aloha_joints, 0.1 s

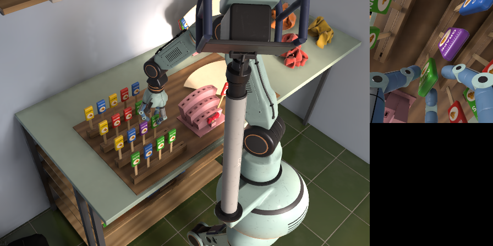R joints -17 14 120 0 38 16, 375 134 155, 0 5 -100, 100 2 1, 33, tips 0 -25 147, 21 13 146, -21 12 146. Torso joints 271. Base. Camera -436 800 1242, 48 -50 -73, -67 -74 6
[-0.305, 0.238, 2.088, 0.007, 0.661, 0.277, 0.24, 0.000, -0.025, 0.147, 0.021, 0.013, 0.146, -0.021, 0.012, 0.146, 0.271, 0.000, 0.000, 0.000]

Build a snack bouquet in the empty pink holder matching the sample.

[-0.299, 0.241, 2.083, 0.009, 0.663, 0.274, 0.18, 0.000, -0.020, 0.147, 0.017, 0.011, 0.146, -0.018, 0.010, 0.146, 0.271, 0.000, 0.000, 0.000]
